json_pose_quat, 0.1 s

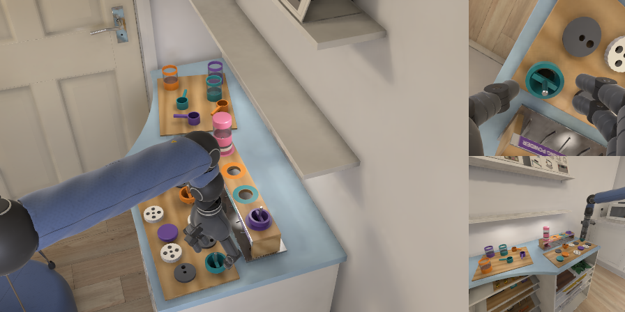R 668 -616 79, 5 5 -100, -40 92 2, 69, tips 0 -46 176, 15 45 178, -15 45 178. Camera 363 -1403 1152, 31 68 -66, 90 -43 -1
{"arm": {"position": [0.668, -0.616, 0.079], "rotation": [0.032, -0.205, 0.978, 0.019], "gripper": 0.069, "thumb": [0.000, -0.046, 0.176], "index": [0.015, 0.045, 0.178], "middle": [-0.015, 0.045, 0.178]}}

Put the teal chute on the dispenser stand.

{"arm": {"position": [0.668, -0.619, 0.058], "rotation": [0.030, -0.202, 0.979, 0.016], "gripper": 0.060, "thumb": [0.000, -0.041, 0.176], "index": [0.015, 0.040, 0.178], "middle": [-0.015, 0.040, 0.178]}}
